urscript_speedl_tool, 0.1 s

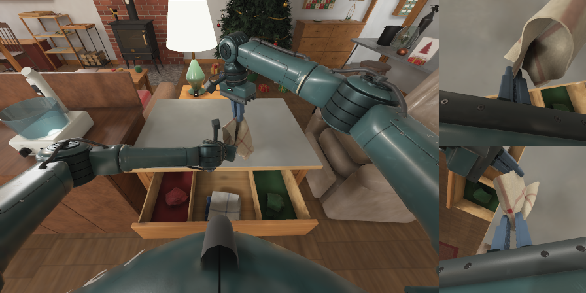R 64 320 462, 13 99 -3, -65 11 76, 10. L 21 442 438, 23 61 76, 95 2 -30, 2. Base. Head 0 45. Camera 1319, 0 71 71, 100 0 0

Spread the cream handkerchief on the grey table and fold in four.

speedl(in_tool([-0.019, 0.005, -0.004, -0.27, -0.04, -0.49]), a=5) # right
rq_move(241) # right
speedl(in_tool([0.011, -0.003, 0.001, -0.07, 0.07, 0.29]), a=5) # left
rq_move(255) # left
set_base([0.000, 0.000, 0.00])
set_head([0.00, 0.00])
